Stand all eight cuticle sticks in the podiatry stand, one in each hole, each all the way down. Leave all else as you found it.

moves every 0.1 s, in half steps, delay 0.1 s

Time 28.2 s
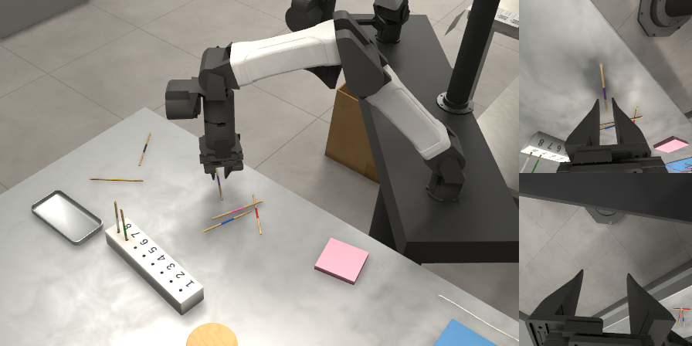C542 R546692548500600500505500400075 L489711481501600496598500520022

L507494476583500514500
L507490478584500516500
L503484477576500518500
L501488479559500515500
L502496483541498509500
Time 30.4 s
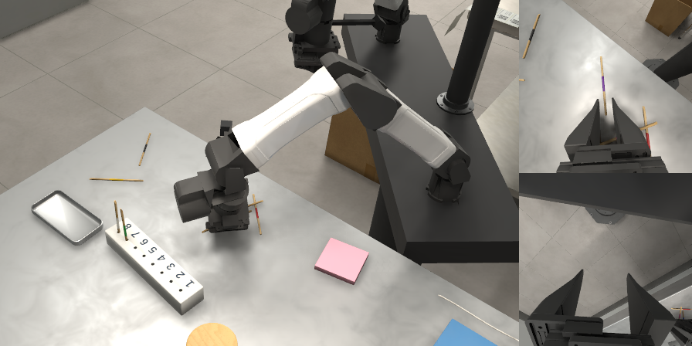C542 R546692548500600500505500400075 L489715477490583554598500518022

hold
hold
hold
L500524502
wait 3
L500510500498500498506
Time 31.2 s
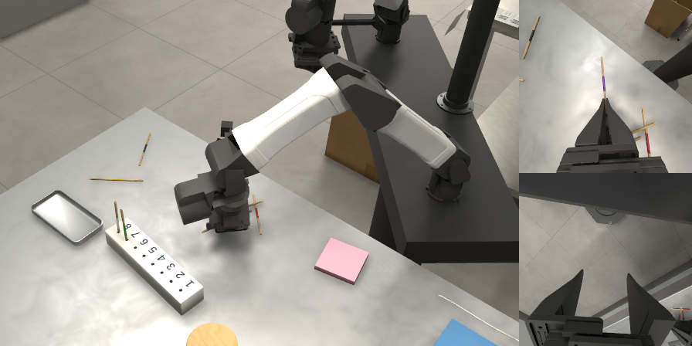C542 R546692548500600500505500400075 L490715477490582556598500518003

L498496500496502501500
L493480497491506506500
L487464489485510514500
L476448475474522528500
L462440459463534543500
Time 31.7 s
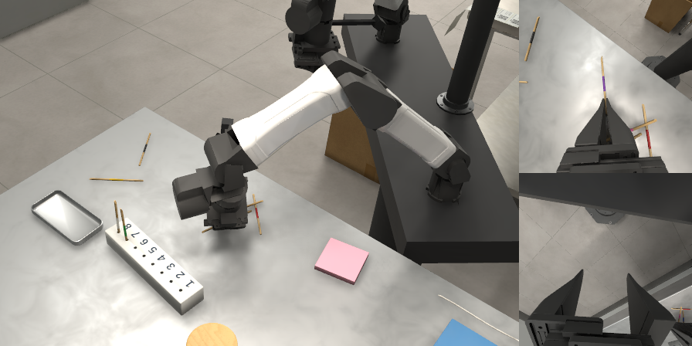C542 R546692548500600500505500400075 L488710475487587548599510510003

L452436449451544554500
L448438442441550558500
L446434434435552558500
L443426427430552555500
L439412419427548551500
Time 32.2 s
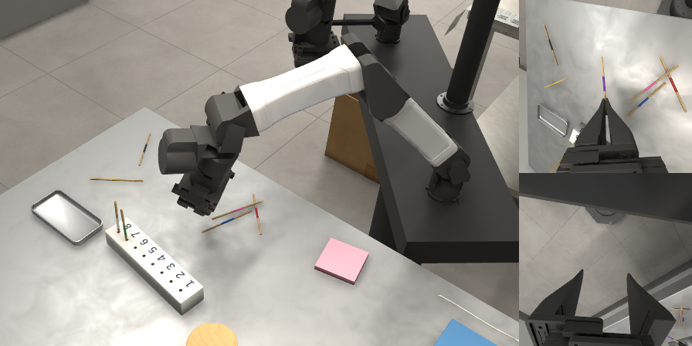C542 R546692548500600500505500400075 L476697461462591517582542462003

L438400416423546550500
L441386411418542547500
L443382408415538544500
L440404407416532537500
L439436409417526531500
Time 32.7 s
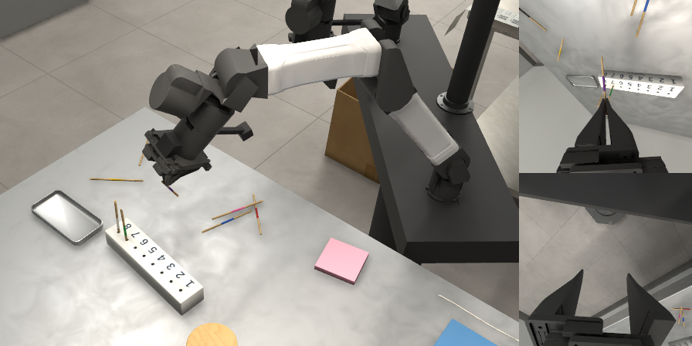C542 R546692548500600500505500400075 L465679444437576485555530422003

L441478419426520525500
L448510434437514520500
L464528459458508514500
L480528482475504508500
L489520498
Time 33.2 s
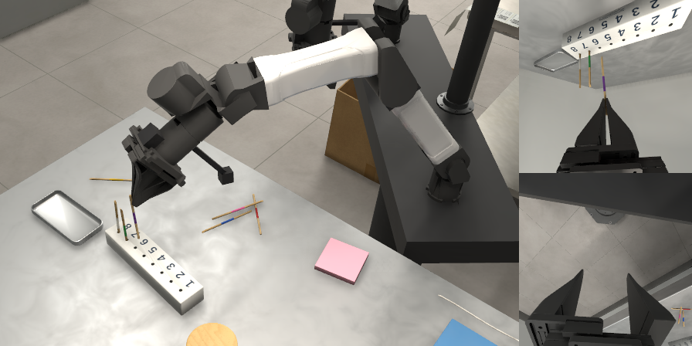C542 R546692548500600500505500400075 L455681431426556464544501410003

L495516507497500503500
L498510509
L499508506
hold
hold
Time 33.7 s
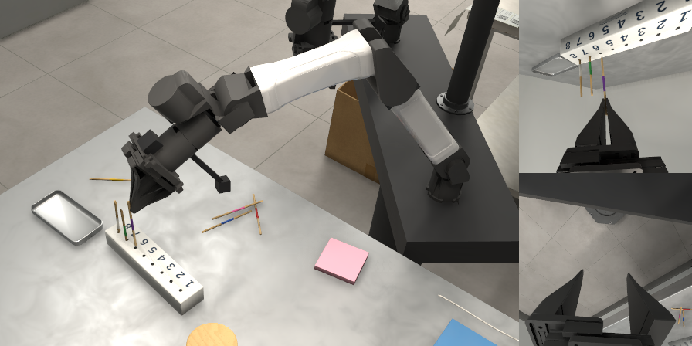C542 R546692548500600500505500400075 L454684432425556463544500410003

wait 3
L500500502
L500504502
L500510500500500500500
L498508500
L497508505500500500500
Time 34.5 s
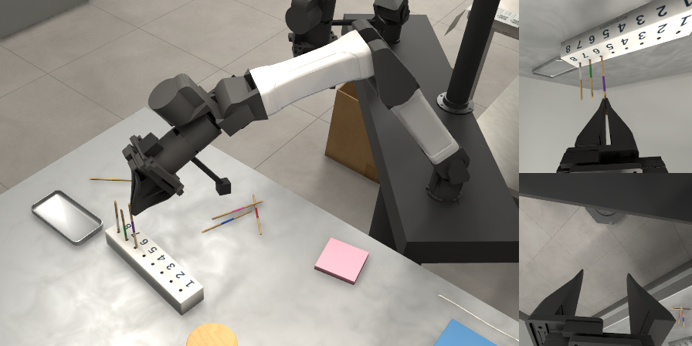C542 R546692548500600500505500400075 L454685432425556464544500410003

L500512500
L500512500
L499512504
hold
hold
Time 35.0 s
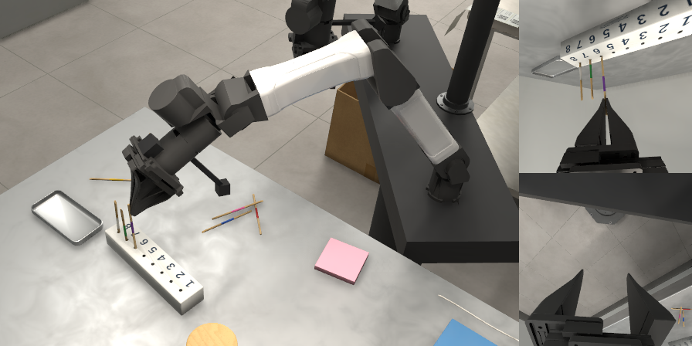C542 R546692548500600500505500400075 L454686432425555463544500410003

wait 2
L502512502
L502518502
L501524504
L500528502
L500532500
